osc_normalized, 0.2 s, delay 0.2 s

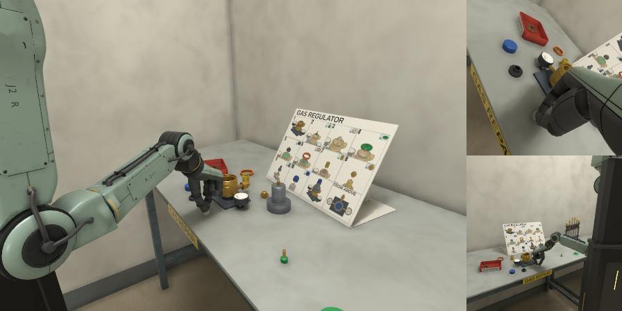R 250 365 831, 0 0 -100, 46 89 0, 0, tips 20 47 147, 22 66 148, 8 54 76, -13 52 67. Base. Camera 365 -385 1235, -3 95 -31, 100 1 -6

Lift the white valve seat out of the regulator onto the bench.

[0.002, -0.001, -0.002, 0.000, 0.000, 0.007, 0.90, -0.003, -0.063, 0.013, -0.011, 0.063, 0.013, 0.000, -0.009, 0.045, 0.000, -0.002, 0.043, 0.000, 0.000, 0.000]
